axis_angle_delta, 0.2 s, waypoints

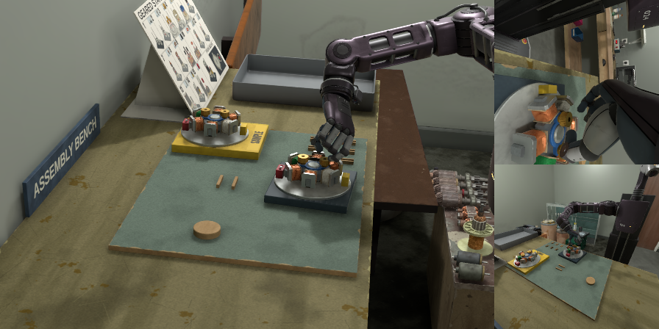R 403 -272 86, 43 34 -83, -62 79 0, 18, tips 14 18 91, 14 60 92, 5 37 63, -8 33 55, -18 33 50. Base. Camera 245 1136 734, 19 -88 -43, -97 -22 3

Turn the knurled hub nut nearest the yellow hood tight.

position: -0.2 0.0 -0.3; rotation: -0.07 0.05 1.00 4.7; gripper: 1.7; thumb: 0.0 0.2 0.0; index: 0.0 -0.3 0.0; middle: 0.0 0.0 0.0; ring: 0.0 0.0 0.0; little: 0.0 0.0 0.0
base: 0.0 0.0 0.0
